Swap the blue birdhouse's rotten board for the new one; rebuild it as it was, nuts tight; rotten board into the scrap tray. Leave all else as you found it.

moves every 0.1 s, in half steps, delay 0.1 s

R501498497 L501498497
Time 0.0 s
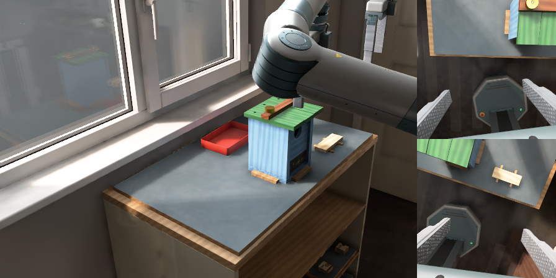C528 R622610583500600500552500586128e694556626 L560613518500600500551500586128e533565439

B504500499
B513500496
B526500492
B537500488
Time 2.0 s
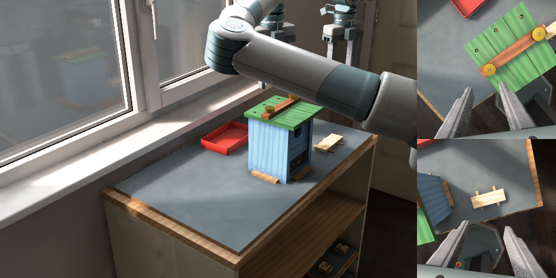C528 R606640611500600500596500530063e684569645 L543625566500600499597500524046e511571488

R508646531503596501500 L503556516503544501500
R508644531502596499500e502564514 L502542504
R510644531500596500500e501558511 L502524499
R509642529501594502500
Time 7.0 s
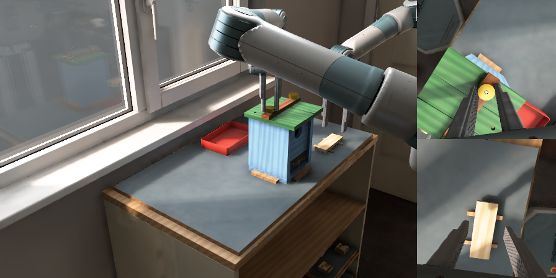C528 R608687620499600500576500435063e683589649 L543643568500600501404500473029e515561488

L501500493500340500500e521460508
L504500494499340498500
L504498494499340498500
L504500494499340498500
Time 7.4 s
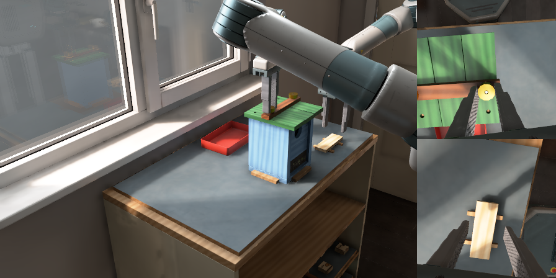C528 R608687620500600500576500435063e683590648 L542643568500600500461500408029e518554489

L504500494500340500500e532452511
L504500494500340500500
L503500496500354500500
L503500496500398500500
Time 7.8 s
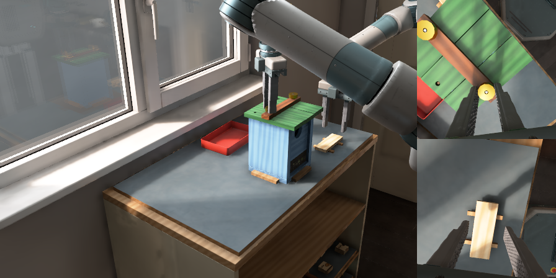C528 R608687620499600500576500435063e683589648 L542643568500600500547500411029e523546490

hold
hold
hold
hold
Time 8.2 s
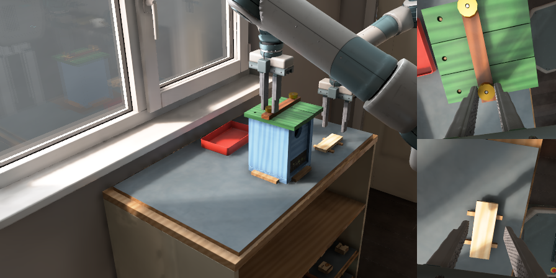C528 R608687620499600500576500435063e683589648 L542643568500600500573500432029e525544490

L503500496500550500510
L503500496500600500509
L503500496500642500500
L501498497500656500500
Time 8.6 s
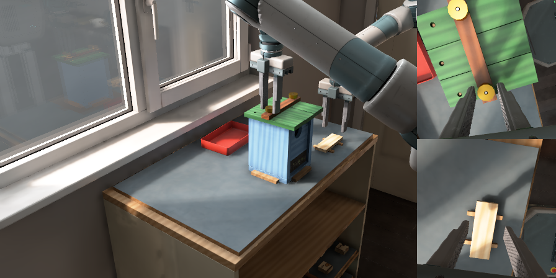C528 R608687620499600500576500435063e683589649 L543644568500600500549500413038e522548490

L501498497500660500500
L501498497500660500500e475548499
L501498497500660500500
L501498497500660500500
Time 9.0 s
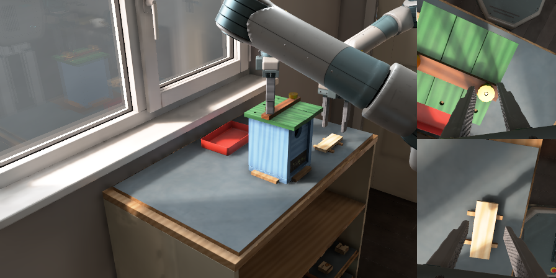C528 R608687620499600500576500435063e683589649 L543643568500600500464500407038e517556489

L501498497500658500500
L500498496500656500500
L498498496500654500500e485540501
L499498498500654500500
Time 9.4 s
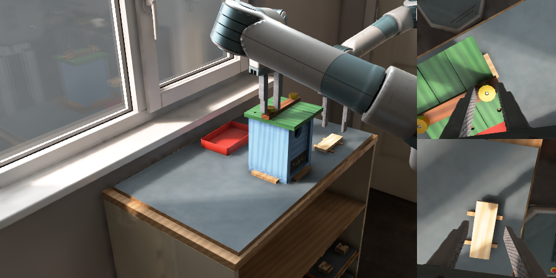C528 R608687620499600500576500435063e683590649 L543643568500600500405500468038e514563489

L501498497500654500500
L501498497500654500500
L501500497500654500500e490534502
L501500497500654500500
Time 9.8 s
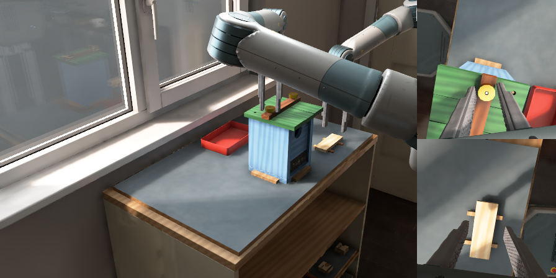C528 R608687620499600500576500435063e683589649 L543643568500600500414500551038e512568489

L501498497500652500500
L500498496500652500500
L501498497500652500500e495526503
L500500496500654500500
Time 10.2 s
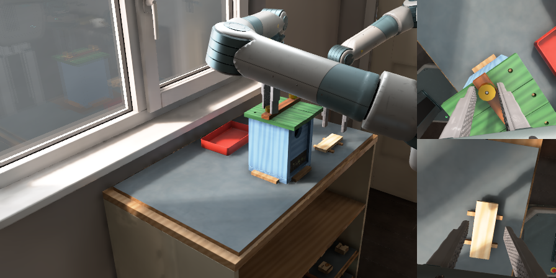C528 R608687620499600500576500435063e683589649 L543643568500600500482500598038e511573489

L501498497500654500500
L501498497500654500500
L501498497500654500500
L501498497500654500500e498522505
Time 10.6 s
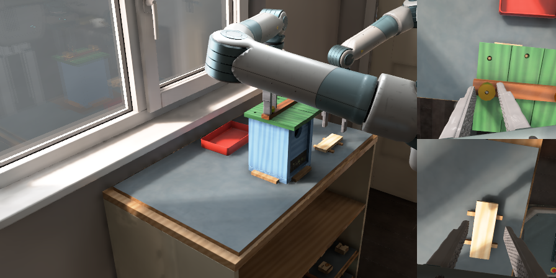C528 R608687620499600500576500435063e683590649 L543643568500600500562500578038e510577489

L500500496500624500480
L500498496500540500500
L501498497500450500500
L501498497500386500500
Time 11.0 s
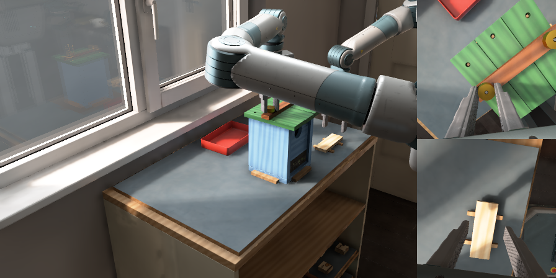C528 R608687620499600500576500435063e683590648 L543643568500600500594500535029e510578489

L501498497500358500500
L501498497500350500500e505478502
L500498496500348500500
L500498496500346500500
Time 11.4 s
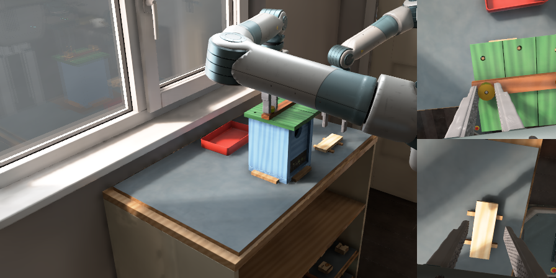C528 R608687620499600500576500435063e683589649 L543643568500600500544500590029e510575489

L500498496500346500500e508472503
L500498496500346500500
L500498496500346500500
L500498496500346500500
